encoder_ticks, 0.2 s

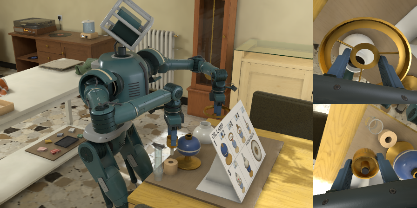R joints 92 51 -84 120 -85 96 -150, 384 -184 220, 0 0 -100, -63 77 0, 46. L joints 71 63 -71 114 -97 96 81, 412 283 160, 1 1 -100, 52 -85 0, 55. Torso joints 381. Base. Camera 939 -1313 894, -45 81 -38, 87 49 0
3093,2626,1094,3412,1081,3138,342,46,2859,2761,1243,3346,942,3138,2969,55,381,0,0,2048

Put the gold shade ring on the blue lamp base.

3093,2626,1094,3412,1081,3138,342,38,2869,2708,1247,3409,954,3169,3082,45,381,0,0,2048
